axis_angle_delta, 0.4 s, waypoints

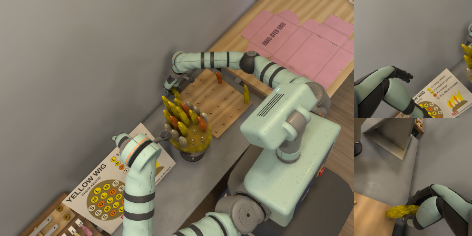R 642 -109 94, -8 -14 -99, 50 85 -16, 14, tips 13 24 104, 20 53 105, 5 50 105. L 420 275 540, 0 0 -100, -100 0 0, 81, tips 13 10 103, 18 -89 104, 3 -90 105. Base. Camera 93 340 1302, 34 -26 -91, -78 -61 -12

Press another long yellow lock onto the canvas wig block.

right position: -0.1 -0.3 0.1; rotation: -0.01 0.01 -1.00 10.1; gripper: 0.0; thumb: 0.1 0.8 -0.2; index: 0.0 -0.5 -0.2; middle: 0.0 -0.3 -0.1
left position: 0.0 0.0 0.0
base: 0.0 0.0 0.0
